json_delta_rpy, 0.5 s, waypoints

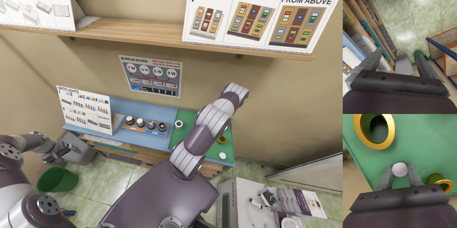R 100 -621 23, 0 1 -100, 80 60 0, 41. L 536 228 130, 0 0 -100, 0 100 0, 94. Base. Head -42 53. Camera -3 -52 816, 45 -41 -80, -67 -74 0

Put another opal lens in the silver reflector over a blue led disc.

{"right": {"position": {"x": 19.0, "y": 18.5, "z": 55.9}, "grip": 0.38}, "left": {"position": {"x": 0.0, "y": 0.2, "z": 0.0}, "rotation": {"roll": -0.1, "pitch": -0.1, "yaw": 0.0}}, "base": {"forward": 0.1, "left": 0.0, "turn_left": 0.0}, "head": {"pan": 0.2, "tilt": 0.0}}
